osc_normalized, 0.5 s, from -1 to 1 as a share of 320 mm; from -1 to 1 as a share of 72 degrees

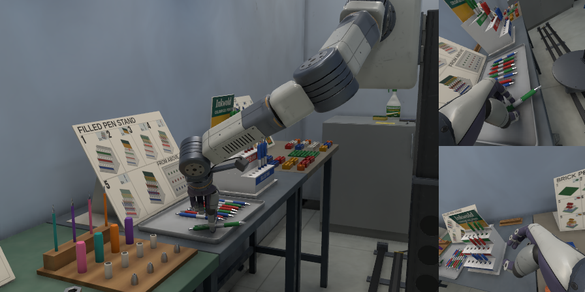R 389 -250 1072, 5 82 -57, 99 -11 -8, 30, tips 15 24 124, 24 69 126, 7 69 125, -10 40 66, -22 39 60. L 385 442 841, -7 -3 -100, -36 93 0, 7, tips 15 -31 124, 15 -63 125, 7 -43 72, -9 -40 64, -21 -39 58. Base. Camera -65 1373 1221, 41 -89 -17, -91 -42 -1

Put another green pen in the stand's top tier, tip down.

[0.000, 0.000, 0.000, 0.000, 0.000, 0.000, 0.36, 0.000, 0.000, 0.000, 0.000, 0.000, 0.000, 0.000, 0.000, 0.000, 0.000, 0.000, 0.000, 0.000, 0.000, 0.000, 0.010, 0.003, -0.002, -0.120, 0.323, -0.003, 1.00, 0.000, -0.017, 0.000, 0.000, 0.013, 0.000, 0.000, -0.003, 0.007, 0.000, 0.000, 0.003, 0.000, 0.000, 0.000, 0.000, 0.000, 0.000]
